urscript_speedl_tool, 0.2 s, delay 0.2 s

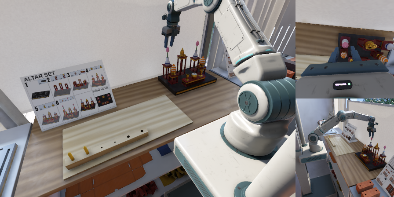R 122 307 994, -11 98 17, 82 0 57, 38. Base. Camera 587, -4 60 80, 100 6 0

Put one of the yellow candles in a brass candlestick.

speedl(in_tool([-0.098, -0.208, 0.015, -0.05, -0.08, 0.06]), a=5)
rq_move(167)
set_base([0.000, 0.000, 0.00])
